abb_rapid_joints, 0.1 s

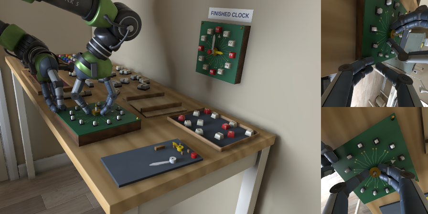R joints -17 20 51 15 -107 21, 467 -73 867, 2 2 -100, 100 -9 1, 19, tips 0 -19 144, 12 16 146, -12 18 146. L joints -15 -10 67 106 -58 54, 377 -32 870, 24 -65 -72, 25 -68 69, 4, tips 0 11 145, 12 -10 147, -12 -10 147. Torso joints 838. Base. Camera 395 -709 1129, 35 86 -37, 93 -35 6
T_ROB_R: MoveAbsJ [-16.8,19.7,51.2,15.3,-107.1,21.5], vmax, fine, tool0;
T_ROB_R: g_MoveTo 19.4;
T_ROB_R: Set_thumb [0.0,-19.5,144.0];
T_ROB_R: Set_index [11.5,16.0,146.3];
T_ROB_R: Set_middle [-11.5,18.2,145.8];
T_ROB_L: MoveAbsJ [-15.1,-10.3,66.6,105.6,-57.6,53.6], vmax, fine, tool0;
T_ROB_L: g_MoveTo 3.5;
T_ROB_L: Set_thumb [0.0,11.0,145.2];
T_ROB_L: Set_index [11.5,-9.6,146.7];
T_ROB_L: Set_middle [-11.5,-9.7,146.6];
Set_torso [837.5];
Set_base [0.0,0.0,0.0];

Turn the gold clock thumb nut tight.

T_ROB_R: MoveAbsJ [-22.2,21.2,48.8,-5.9,-109.1,-9.0], vmax, fine, tool0;
T_ROB_R: g_MoveTo 4.6;
T_ROB_R: Set_thumb [0.0,-18.6,143.8];
T_ROB_R: Set_index [11.5,9.4,144.3];
T_ROB_R: Set_middle [-11.5,17.8,145.7];
T_ROB_L: MoveAbsJ [-15.1,-9.7,64.8,106.5,-58.1,52.3], vmax, fine, tool0;
T_ROB_L: g_MoveTo 12.7;
T_ROB_L: Set_thumb [0.0,11.1,145.3];
T_ROB_L: Set_index [11.5,-19.6,149.7];
T_ROB_L: Set_middle [-11.5,-17.1,148.9];
